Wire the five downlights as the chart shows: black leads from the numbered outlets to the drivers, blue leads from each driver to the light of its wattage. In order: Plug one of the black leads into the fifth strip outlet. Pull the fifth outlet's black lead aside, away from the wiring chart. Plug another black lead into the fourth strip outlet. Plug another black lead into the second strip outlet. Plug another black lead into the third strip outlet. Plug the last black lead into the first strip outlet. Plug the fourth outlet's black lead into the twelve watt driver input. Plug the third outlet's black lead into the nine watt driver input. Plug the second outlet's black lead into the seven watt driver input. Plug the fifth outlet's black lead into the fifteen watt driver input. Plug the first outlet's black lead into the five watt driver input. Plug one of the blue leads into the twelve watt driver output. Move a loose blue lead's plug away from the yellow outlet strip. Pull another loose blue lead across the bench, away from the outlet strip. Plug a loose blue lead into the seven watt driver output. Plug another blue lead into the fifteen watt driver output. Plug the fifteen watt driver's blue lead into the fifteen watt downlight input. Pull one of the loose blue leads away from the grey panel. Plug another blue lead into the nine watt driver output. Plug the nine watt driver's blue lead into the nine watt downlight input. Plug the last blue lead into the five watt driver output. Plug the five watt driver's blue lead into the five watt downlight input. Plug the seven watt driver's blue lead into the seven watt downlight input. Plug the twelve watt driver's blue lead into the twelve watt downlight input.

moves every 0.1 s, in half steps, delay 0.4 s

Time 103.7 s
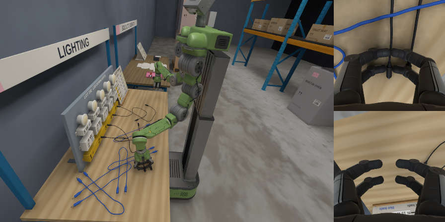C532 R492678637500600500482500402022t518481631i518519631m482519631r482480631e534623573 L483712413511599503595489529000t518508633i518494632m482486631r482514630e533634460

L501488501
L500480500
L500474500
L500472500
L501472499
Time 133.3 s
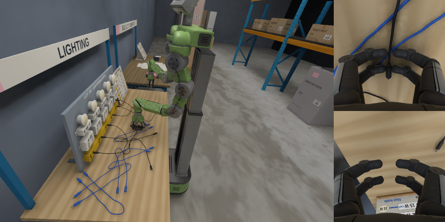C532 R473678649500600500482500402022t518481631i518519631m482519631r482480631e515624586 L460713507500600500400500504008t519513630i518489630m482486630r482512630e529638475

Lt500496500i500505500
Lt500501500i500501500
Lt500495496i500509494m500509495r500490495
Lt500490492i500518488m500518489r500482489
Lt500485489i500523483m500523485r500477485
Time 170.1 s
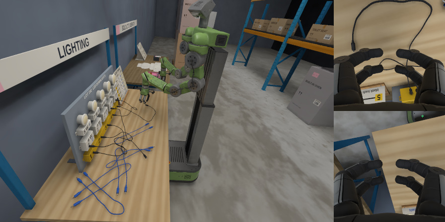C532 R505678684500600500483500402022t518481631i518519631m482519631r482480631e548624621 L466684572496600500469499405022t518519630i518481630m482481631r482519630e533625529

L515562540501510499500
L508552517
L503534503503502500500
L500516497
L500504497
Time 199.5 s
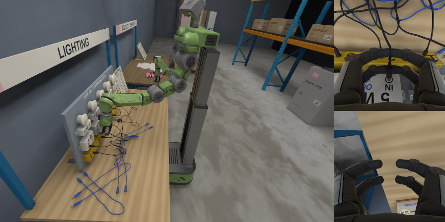C532 R489677677500600500482500402022t518481631i518519631m482519631r482480631e532624614 L415678449486599500500500400000t518508631i518495631m482490630r482512630e493616484

L484488501
L483488499
L482488501t500484488
L479486500
L476486500
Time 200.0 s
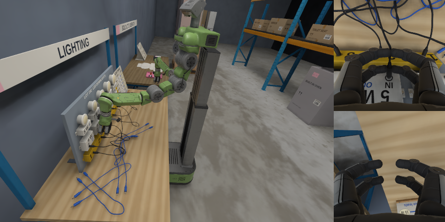C532 R489677677500600500482500402022t518481631i518519631m482519631r482480631e532624614 L415677449487599500500500400000t518508631i518495631m482489630r482511630e491615483

hold
L487490501r500478485
L492492500
L494494500i500524482
L499496501
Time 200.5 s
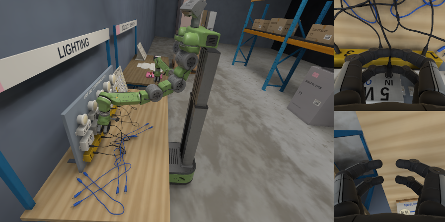C532 R490677677500600500483500402022t518481631i518519631m482519631r482480631e532624614 L413677449487599500500500400000t518507631i518495631m482489630r482511630e489614483

L503496500500500503500
L503496500i500524481
hold
hold
L501498501i500523482r500478485
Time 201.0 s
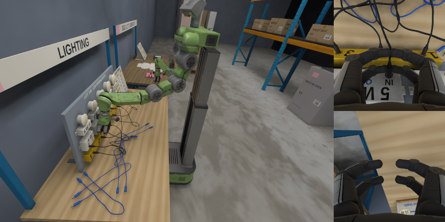C532 R489677677500600500482500402022t518481631i518519631m482519631r482480631e532624614 L413677449487599500500500400000t518508631i518495631m482489630r482512630e490615483

L501500501t500492492i500513489m500513491r500486491
Lt500504498i500496497m500500498r500499498
Lt500511499i500486499m500492500r500507500
Lt500512500i500485500m500491500r500508500
Li500487502m500491501r500508501
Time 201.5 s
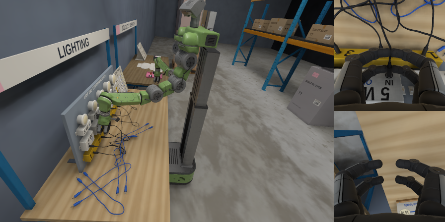C532 R489677677500600500482500402022t518481631i518519631m482519631r482480631e532624614 L413677449486599500500500400000t518508631i518495631m482489630r482512630e491615483

Lt500503501i500495501m500496501r500504501
Lm500499500r500501500
L504492499t500499500m500501500
L510484499
L530484500500504500500
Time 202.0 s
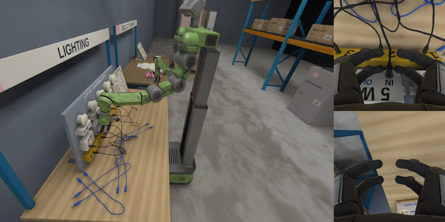C532 R489678677500600500482500402022t518481631i518519631m482519631r482480631e532624614 L413677449486599500500500400023t518520630i518481631m482480630r482519630e491615483

L555488498500508500500
L582486498500512500500
L600482500500516497500
L610482505500522497500
L607486513500526497500
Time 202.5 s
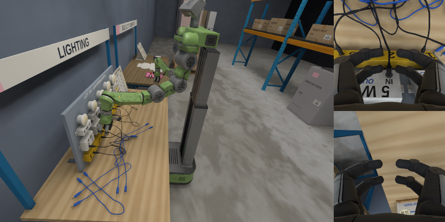C532 R489678677500600500482500402022t518481631i518519631m482519631r482480631e532624614 L419674448485599500497500400022t518519631i518481631m482481631r482520630e497617485

L597494536502536496500
L585504560500548494500
L569512581499558493500
L554518592499562493500
L544520595499564496500
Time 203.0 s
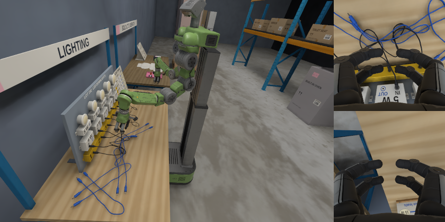C532 R490677677500600500482500402022t518481631i518519631m482519631r482480631e532624614 L444670451486599502479499402022t518519631i518481631m482481631r482520630e514622491

L534520596499564496500
L514522593499564496500
L495522589499564496500
L484520593499564496500
L483520600499562499500
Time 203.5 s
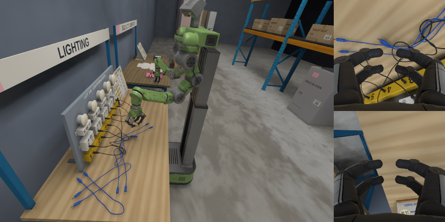C532 R489678677500600500482500402022t518481631i518519631m482519631r482480631e532624614 L461674476493600505427498432022t518519631i518481631m482481631r482520630e534626505

L492518604499558499500
L511518604499554499500
L543514591500548500500
L572512575500540500500
L589512565500536500500
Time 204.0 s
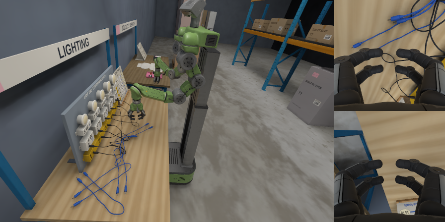C532 R489678677500600500482500402022t518481631i518519631m482519631r482480631e532624614 L458680500498600504402499479022t518519631i518481631m482481631r482520630e535628506

L592512559500538500500
L579516569500544500500
L564518582500550500500
L546518583499548499500
L531514575500542500500
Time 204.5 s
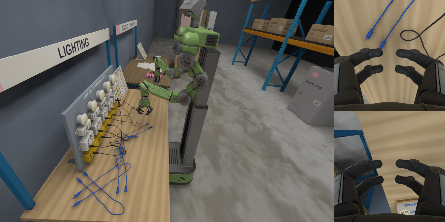C532 R490678677500600500482500402022t518481631i518519631m482519631r482480631e532624614 L476683524500600501403499523022t518519631i518481631m482481631r482520630e550628504

L522510556500532500500
L515506535501520499500
L508502517501510499500
hold
Le503514500
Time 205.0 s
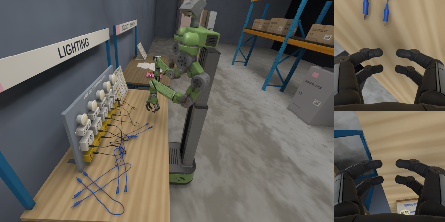C532 R489678677500600500482500402022t518481631i518519631m482519631r482480631e532624614 L487687542499600499418500558022t518519631i518481631m482481631r482520630e551629498

hold
hold
B501501500
L501500499 B505508500
B511521500
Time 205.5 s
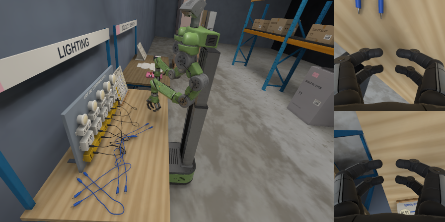C532 R489678677500600500482500402022t518481631i518519631m482519631r482480631e532624614 L489688546500600499422500563022t518519631i518481631m482481631r482520630e549630498

B518534499
B523543499
B524546499
B523543500
B518534500
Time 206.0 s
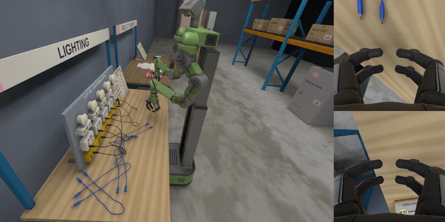C532 R487678673499600499482499402022t518481631i518519631m482519631r482480631e530624610 L486687541499600499423500563022t518519631i518481631m482481631r482520630e547630494

B511521500
hold
hold
hold
hold
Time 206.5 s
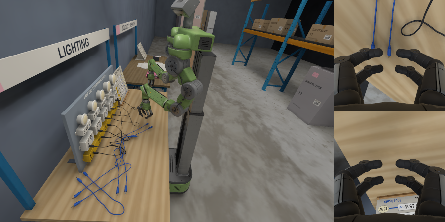C532 R474677648500600501482501402022t518481631i518519631m482519631r482480631e518624587 L473688516500600500423500563022t518519631i518481631m482481631r482520630e535630471

hold
hold
hold
hold
hold
